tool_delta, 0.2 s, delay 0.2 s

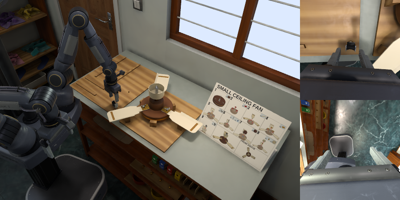R -345 801 602, 0 100 0, -39 0 -92, 110. L -231 1104 1169, 0 100 0, 67 0 -74, 50. Base. Camera 1201, -1 69 72, 100 1 0

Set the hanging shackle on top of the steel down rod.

R499500500500500500500 L501500511500500499500 B500500500
